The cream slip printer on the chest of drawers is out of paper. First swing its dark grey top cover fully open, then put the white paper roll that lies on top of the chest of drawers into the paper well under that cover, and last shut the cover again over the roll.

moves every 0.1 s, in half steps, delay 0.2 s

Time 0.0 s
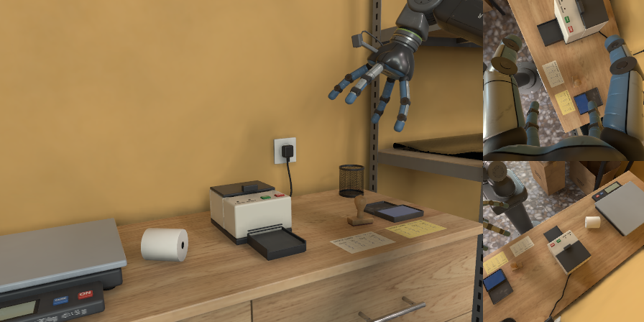C509 R568506451449586505558530576150t500414647i586500647m500586647r414500647e643502383

hold
R492504502500504500500t500506500i494500500m500494500r506500500
R478510504500512500500t500512500i489500500m500489500r511500500
R458520507499524502500t500511500i489500500m500489500r511500500
R439530508497534501500t500509499i490500499m500490499r510500499
R425536509497542501500t500506500i489500500m500489500r511500500
R415540511497546501500t500505500i489500500m500489500r511500500
R412542511498548504500t500505500i488500500m500488500r512500500
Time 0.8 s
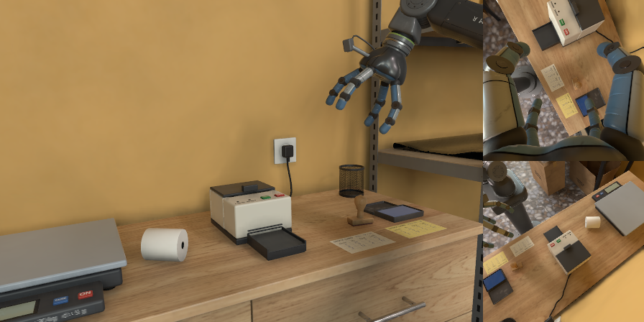C509 R563509452450586510565530569130t500427647i573500647m500573647r427500647e643501383

R411544513498550504500t500507500i489500500m500489500r511500500
R411542513498550504500t500508500i489500500m500489500r511500500
R409542512496550503500t500508500i488500500m500488500r512500500
R409542512496550503500t500508500i488500500m500488500r512500500
R409542512499550502500t500509500i488500500m500488500r512500500
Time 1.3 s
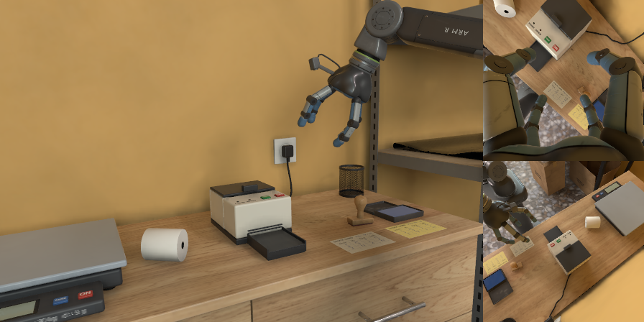C509 R545517455455586524585533542103t500437647i556500647m500556647r444500647e639495383

R409542512499550502500t500509500i488500500m500488500r512500500
R409542512499550502500t500510500i488500500m500488500r512500500
R408542514498548504500t500512500i488500500m500488500r512500500
R409540512498548504500t500512500i494500500m500494500r506500500
R416536512498546504500t500512500i495500500m500495500r505500500
